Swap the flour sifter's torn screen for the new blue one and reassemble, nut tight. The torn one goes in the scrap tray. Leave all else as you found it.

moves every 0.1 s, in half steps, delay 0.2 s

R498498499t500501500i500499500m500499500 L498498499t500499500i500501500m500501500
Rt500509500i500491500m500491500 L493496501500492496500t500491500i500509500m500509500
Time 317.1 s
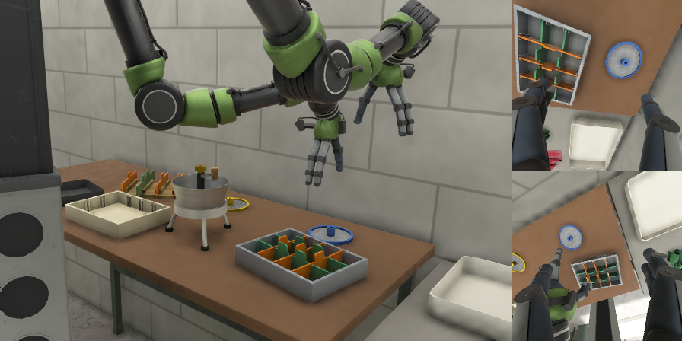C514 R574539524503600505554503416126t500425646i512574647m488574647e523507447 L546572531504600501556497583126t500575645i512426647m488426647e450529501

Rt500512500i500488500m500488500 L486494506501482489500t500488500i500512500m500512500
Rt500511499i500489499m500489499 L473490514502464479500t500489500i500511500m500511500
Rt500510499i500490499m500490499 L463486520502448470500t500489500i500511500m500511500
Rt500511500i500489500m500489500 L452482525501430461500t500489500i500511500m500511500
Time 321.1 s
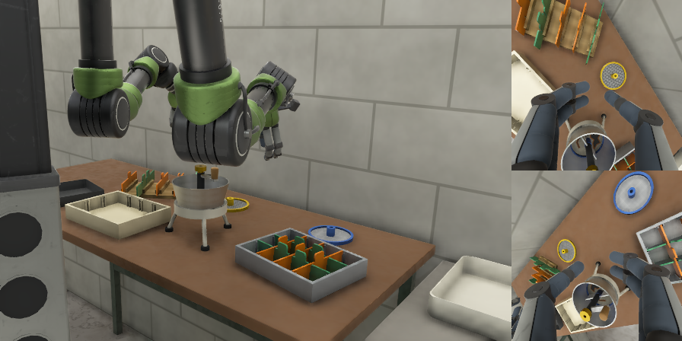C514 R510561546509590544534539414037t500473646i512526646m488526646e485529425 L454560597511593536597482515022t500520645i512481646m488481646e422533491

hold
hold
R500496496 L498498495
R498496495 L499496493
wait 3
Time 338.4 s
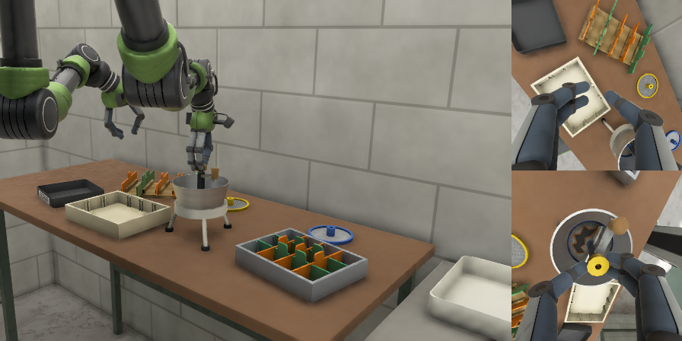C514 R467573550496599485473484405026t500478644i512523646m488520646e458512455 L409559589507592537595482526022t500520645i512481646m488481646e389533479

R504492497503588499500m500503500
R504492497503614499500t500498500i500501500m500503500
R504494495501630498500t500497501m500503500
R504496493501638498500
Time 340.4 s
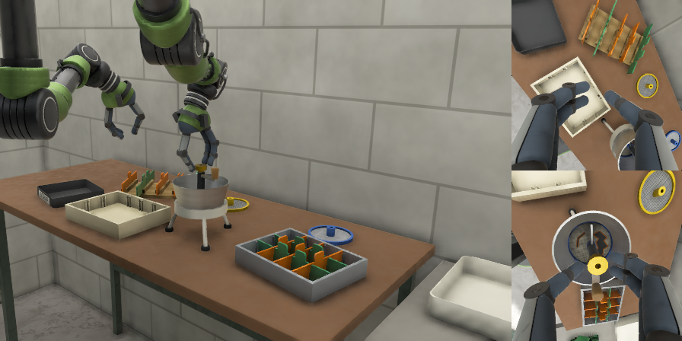C514 R466572549514599507585484550037t500473645i512527646m488526646e463497470 L409560589507592537595482526022t500520645i512481646m488481646e389533479

R499498502501638503500
R499498502500638500500
R501498503500636500500
R502500501500636500500
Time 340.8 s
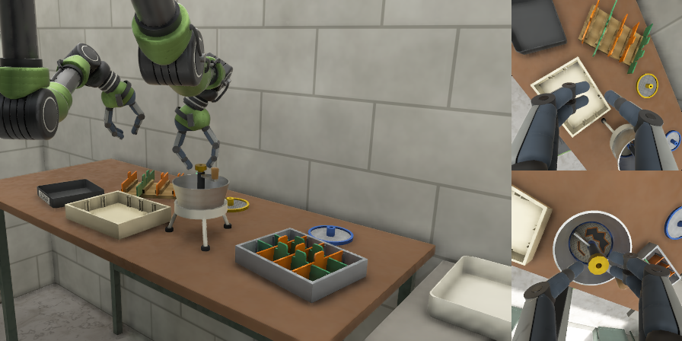C514 R466572550514599495594485470037t500473645i512527646m488526646e463505463 L409559589507592537595482526022t500520645i512481646m488481646e389533479

R503500499503636499500
R504500497503634499500
R504498497501616498500
R504498497500592500500
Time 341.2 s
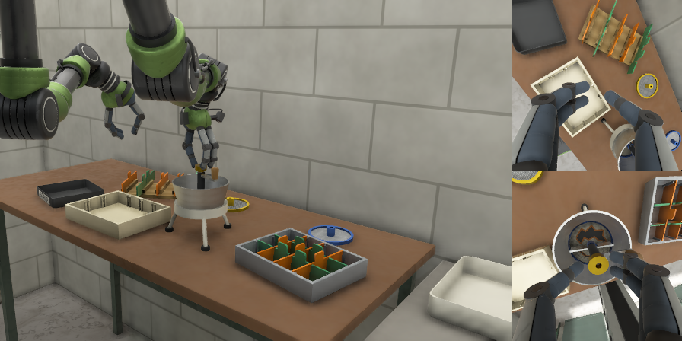C514 R466572550508599487551484415037t500473645i512527646m488526646e461511457 L409559589507592537595482526022t500520645i512481646m488481646e389533479

R501498498500556500500
R499498497
R497498496501508498500
hold
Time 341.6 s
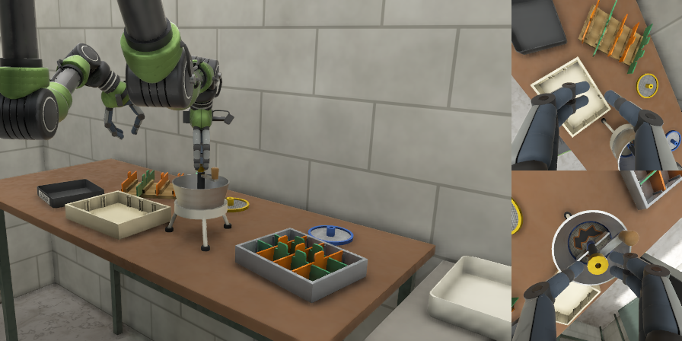C514 R467572551502599485511484402037t500473645i512527646m488526646e460512456 L409560589507592537595482526022t500520645i512481646m488481646e389533479

hold
R500502496t500504500i500496500m500497500
R500506496t500505500i500495500m500496500
R500508496
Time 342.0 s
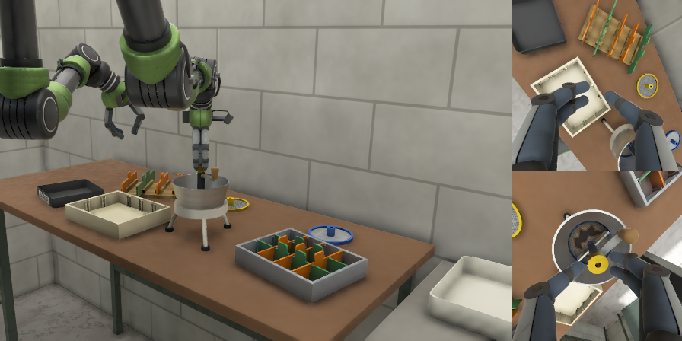C514 R466572550502599485511485402035t500473645i512526646m488525646e459513455 L409559589507592537595482526022t500520645i512481646m488481646e389533479

R500506496499496502500t500505500i500495500m500496500
R499502497500474500500t500504500i500495500m500496500
R498500499502446501500t500499500m500496500
R495500497502410501500t500512496i500492497m500492498
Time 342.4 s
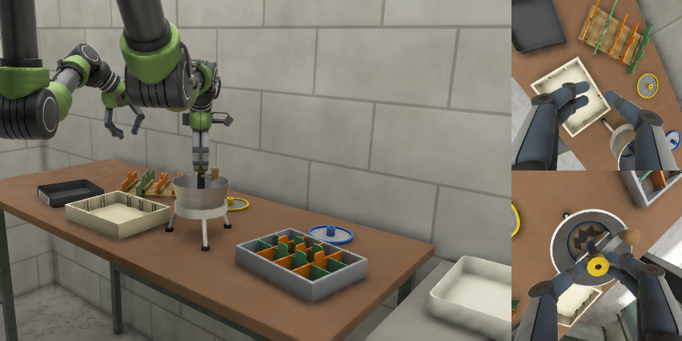C514 R467574550502599484515484402025t500479646i512520647m488521646e460512455 L409560589507592537595482526022t500520645i512481646m488481646e389533479

R493498496502386501500t500524489i500483493m500484494
R493496496502370501500t500529485i500478490m500480491
R495496496501364503500t500522490i500480492m500485494
R496496494499362502500t500523490i500477491m500482494
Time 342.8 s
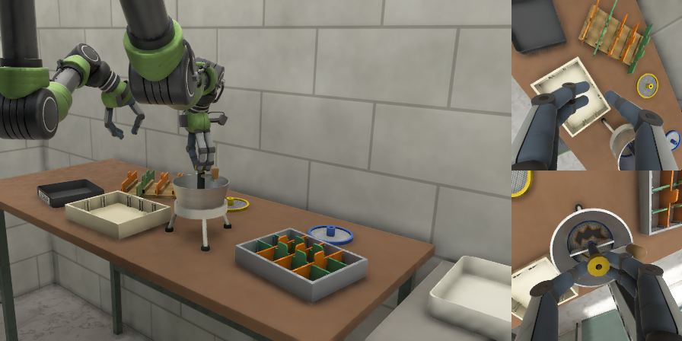C514 R466574550511599489569484429020t500482644i512520646m488518646e462510458 L409559589507592537595482526022t500520645i512481646m488481646e389533479

R498496495499362502500m500482493
R499496493500362500500
R499496493499362502500
R501496494499360502500t500522490
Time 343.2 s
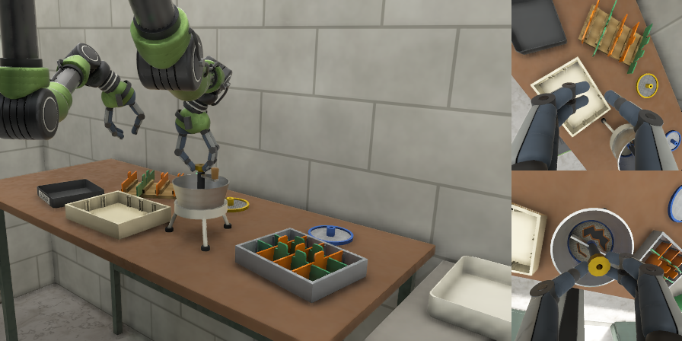C514 R466574549515599502598485513020t500482644i512520646m488518646e463503465 L409559589507592537595482526022t500520645i512481646m488481646e389533479

R501496494499360502500
R502496492500362500500m500483494
R502496492498362499500
R504496493498362499500
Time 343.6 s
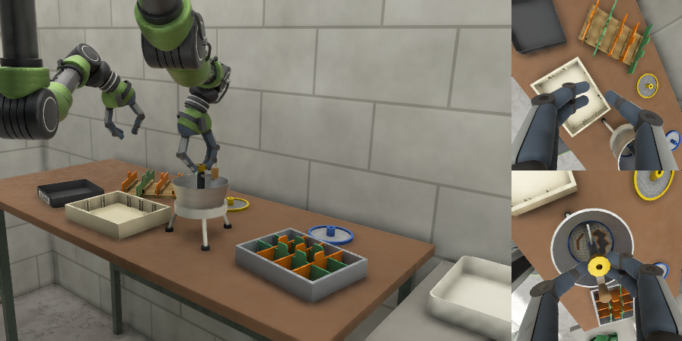C514 R466574549508599513556485582020t500482644i512520646m488518646e463495472 L409560589507592537595482526022t500520645i512481646m488481646e389533479

R503496495498360499500
R502496496499360497500t500521491i500478491
R504496497499360497500
R504496497501362498500
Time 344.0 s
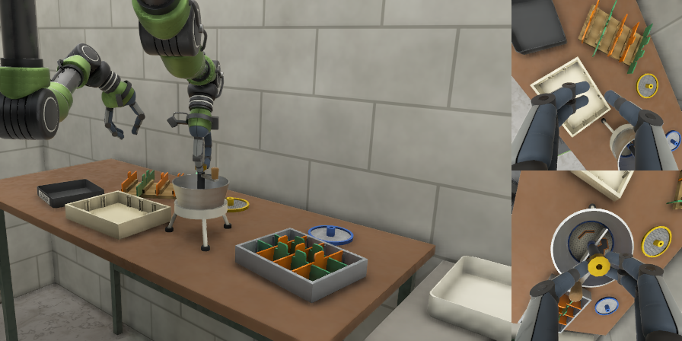C514 R467574549496599514476485596020t500482644i512520646m488518646e460491475 L409560589507592537595482526022t500520645i512481646m488481646e389533479

R503496499501362498500
R503496499502362496500m500484494
R504496502502360496500t500521491m500485494
R504496502502360496500
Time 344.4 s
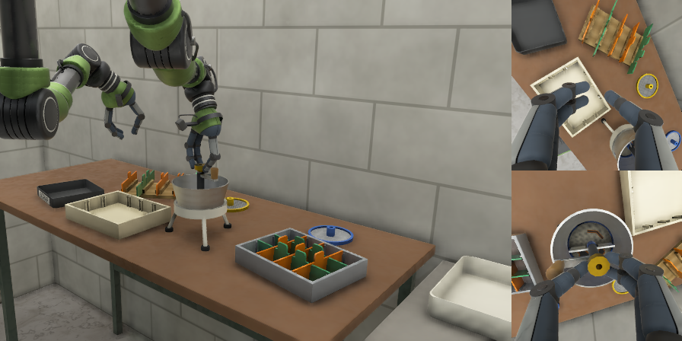C514 R467574549487599508419485556020t500482644i512520646m488518646e457499470 L409560589507592537595482526022t500520645i512481646m488481646e389533479

R503496504501360498500t500520492
R501496503501362498500
R501496503503362499500
R499496502503362499500
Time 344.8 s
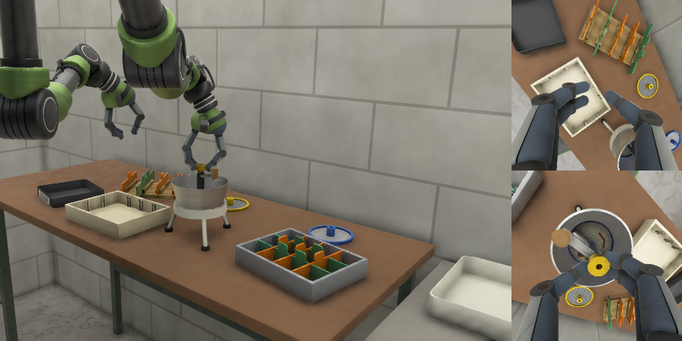C514 R467574550485599495404484477020t500482644i512520646m488518646e456507462 L409560589507592537595482526022t500520645i512481646m488481646e389533479

R498496499504364500500
R498496499502382501500
R499496497502406501500t500515494i500484494m500489496
R502496496502444501500t500505499i500495499m500496499
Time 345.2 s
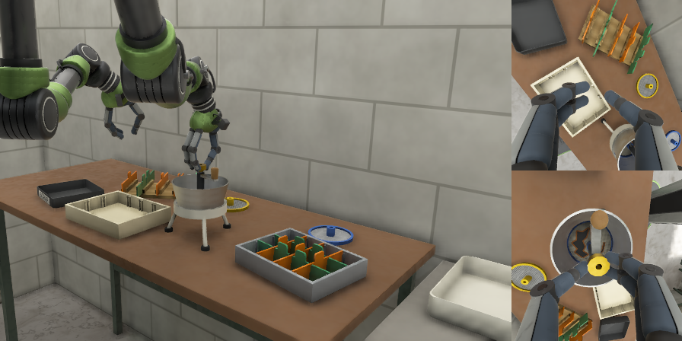C514 R467574550492599486450484415020t500481644i512520646m488518646e457512457 L409560589507592537595482526022t500520645i512481646m488481646e389533479

R502496496502472501500t500499500i500501500m500501500
R502494496t500498500i500502500m500502500
R504494497500504500500t500497500i500503500m500503500
R504492497501526498500t500497500i500504500m500504500
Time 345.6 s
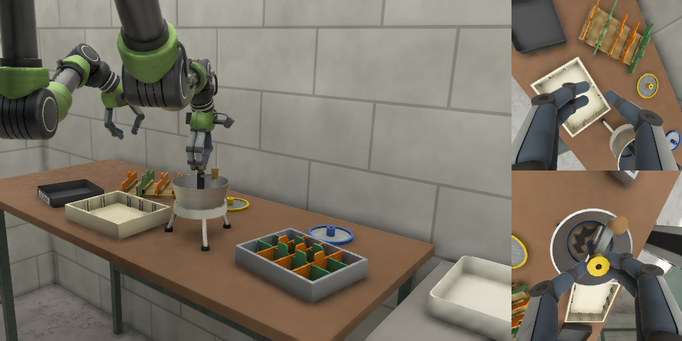C514 R466573550496599484474484405026t500478645i512522647m488520646e458512456 L409559589507592537595482526022t500520645i512481646m488481646e389533479

R504490500503554499500t500495500i500504500m500506500
R503490499503588499500m500505500
R504492497503616499500
R503496495501632498500t500499501
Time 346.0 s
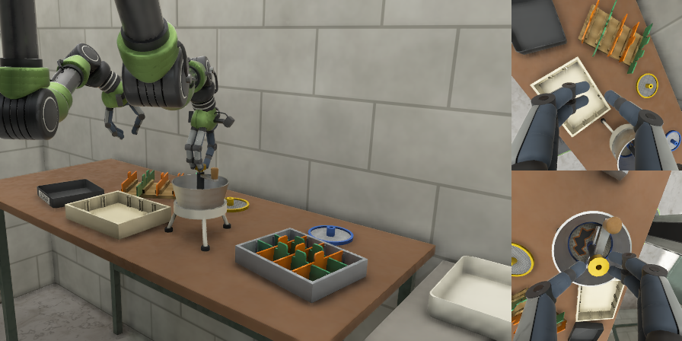C514 R467572550492599487449484415035t500474645i512526647m488525646e458512456 L409559589507592537595482526022t500520645i512481646m488481646e389533479

R504498493501636498500
R504498493501638498500
R503498490499638497500
R500496491499638497500
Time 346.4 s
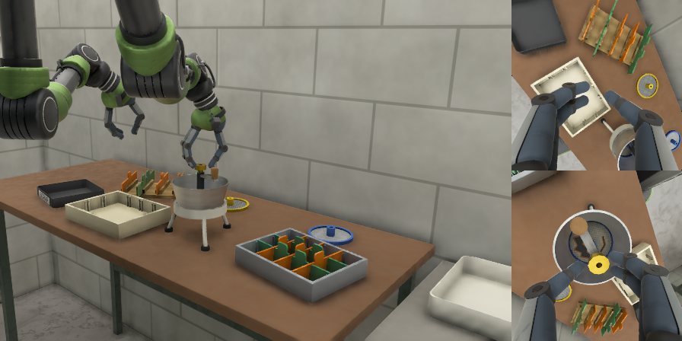C514 R468572550485599497404485479037t500473646i512526647m488527646e456507461 L409560589507592537595482526022t500520645i512481646m488481646e389533479

R498496490499638497500
R497496492500638500500
R495498491500638500500
R495498493500636500500
